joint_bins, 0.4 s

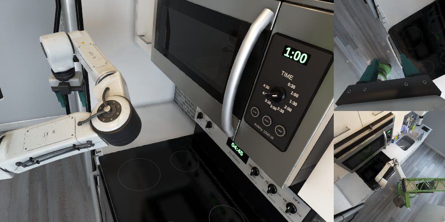R joints 70 108 -64 120 -71 94 29, 675 -26 1355, 21 3 -98, 44 -90 7, 61. Torso joints 569. Camera 101 -540 1815, 81 23 -54, 33 -94 10

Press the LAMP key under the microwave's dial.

195 111 170 153 111 130 117 9 128
